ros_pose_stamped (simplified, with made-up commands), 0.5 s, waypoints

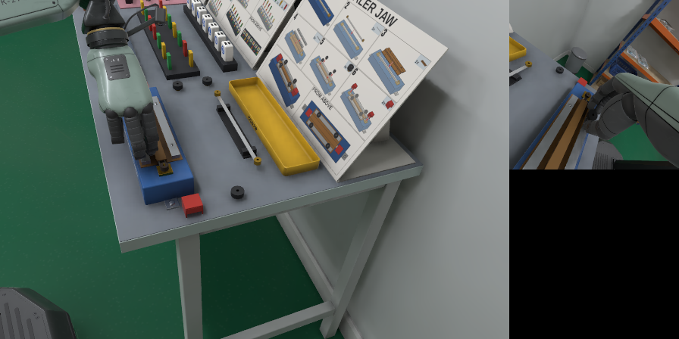R 529 -102 877, 1 0 -100, -15 -99 0, 25, tips 19 34 149, 30 79 150, 8 78 150, -13 48 79. Base. Camera 375 -690 1361, 42 61 -68, 86 -51 7
pose: {position: {x: 0.5288, y: -0.1016, z: 0.8773}, orientation: {x: 0.997, y: -0.078, z: 0.008, w: 0.002}}
gripper: {position: 0.0253}
thumb: {thumb_x: 0.0191, thumb_y: 0.0342, thumb_z: 0.1487}
index: {index_x: 0.0304, index_y: 0.0788, index_z: 0.1499}
middle: {middle_x: 0.0085, middle_y: 0.0784, middle_z: 0.1499}
ring: {ring_x: -0.0134, ring_y: 0.0485, ring_z: 0.0793}
base: {forward: 0.0000, left: 0.0000, turn_left: 0.000}

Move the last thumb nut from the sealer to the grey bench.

pose: {position: {x: 0.5287, y: -0.1013, z: 0.8773}, orientation: {x: 0.964, y: -0.267, z: -0.001, w: 0.000}}
gripper: {position: 0.0005}
thumb: {thumb_x: 0.0216, thumb_y: 0.0565, thumb_z: 0.1430}
index: {index_x: 0.0295, index_y: 0.0673, index_z: 0.1471}
middle: {middle_x: 0.0076, middle_y: 0.0663, middle_z: 0.1465}
ring: {ring_x: -0.0134, ring_y: 0.0485, ring_z: 0.0763}
base: {forward: -0.0002, left: 0.0000, turn_left: 0.000}
